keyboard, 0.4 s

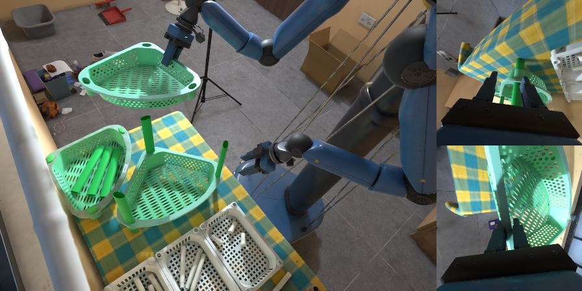R -103 609 783, -38 81 -45, -51 -59 -62, 19. L 192 783 483, -57 81 14, -17 4 -98, 50. Base. Camera 922, 10 81 58, 99 -13 0

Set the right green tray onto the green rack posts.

R> a29 r58 s23 q5 x19
